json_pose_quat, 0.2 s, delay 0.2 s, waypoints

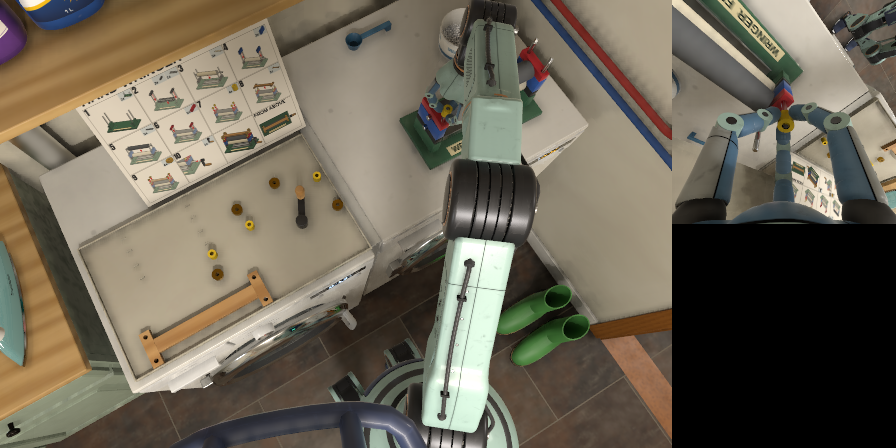R 463 -362 192, -1 6 -100, -21 98 6, 13, tips 0 -13 145, 14 7 146, -13 7 145. Base. Camera 126 105 1125, 25 -15 -96, -51 -86 0
{"arm": {"position": [0.463, -0.362, 0.192], "rotation": [0.000, -0.105, 0.994, 0.028], "gripper": 0.013, "thumb": [0.000, -0.013, 0.145], "index": [0.014, 0.007, 0.146], "middle": [-0.013, 0.007, 0.145]}, "base": [0.000, 0.000, 0.000]}

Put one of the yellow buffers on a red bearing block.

{"arm": {"position": [0.460, -0.364, 0.190], "rotation": [0.002, -0.105, 0.994, 0.027], "gripper": 0.000, "thumb": [-0.001, -0.010, 0.144], "index": [0.002, 0.001, 0.140], "middle": [0.003, 0.000, 0.135]}, "base": [0.000, 0.001, 0.000]}
